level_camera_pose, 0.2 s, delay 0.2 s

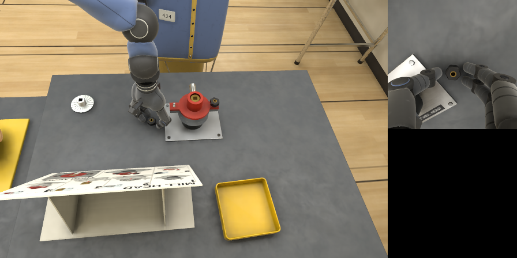R -91 737 469, 1 100 0, -83 1 56, 40, tips 0 -32 177, 15 31 178, -15 30 178. Base. Camera 763, 6 86 51, 100 -7 0
R477684367501600500417501556040t500500500i500500500m500500500 B500500500

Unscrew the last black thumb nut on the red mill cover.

R478678367501600500417501556023t500514496i500490497m500490497
